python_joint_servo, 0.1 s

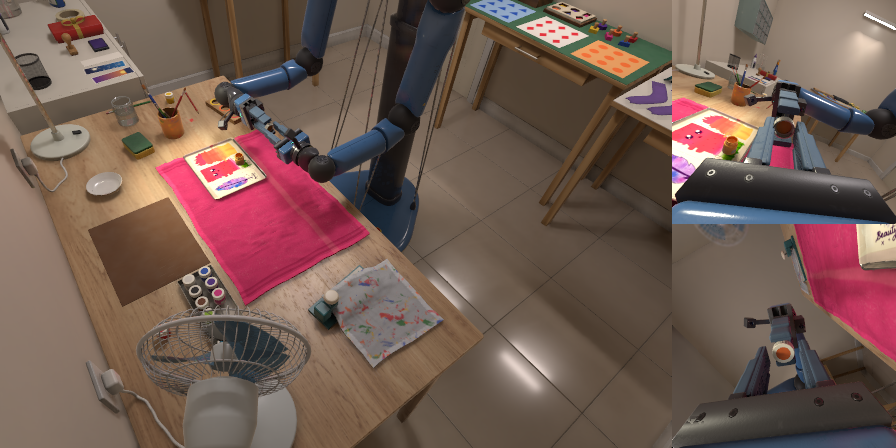R joints 9 6 85 90 -99 -167, 469 -56 900, 0 100 0, -21 0 -98, 42. L joints -4 6 85 90 -87 103, 471 -32 900, 0 -100 0, -98 0 21, 28. Torso joints 624. Base. Camera 1043 797 1656, -47 -44 -76, -73 69 5
right.servo_j([0.163, 0.106, 1.481, 1.576, -1.731, -2.912])
right.gripper.move(0.042)
left.servo_j([-0.063, 0.103, 1.488, 1.570, -1.512, 1.800])
left.gripper.move(0.028)
torso.move(0.624)
base.move(0.000, 0.000, 0.000)

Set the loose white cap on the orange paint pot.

right.servo_j([0.161, 0.112, 1.476, 1.576, -1.738, -2.911])
right.gripper.move(0.038)
left.gripper.move(0.025)
